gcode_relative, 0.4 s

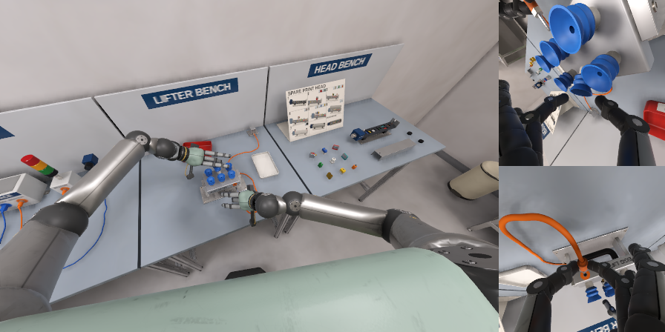R 467 -23 96, 57 33 -75, -20 95 26, 9, tips 0 -13 144, 23 77 145, 0 15 145, -23 77 145. L 627 71 154, 17 -71 -69, 49 66 -56, 40, tips 0 30 145, 23 -102 129, 0 -28 146, -23 -98 134. Base. Camera 129 -11 756, 60 -9 -79, -15 -99 0

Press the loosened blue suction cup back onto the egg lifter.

T1 G91 G1 X0.0 Y0.0 Z0.0 A0.0 B0.0 C0.0 S0.4
T2 G91 G1 X-7.7 Y-4.8 Z-2.2 A0.0 B0.0 C0.0 S39.9
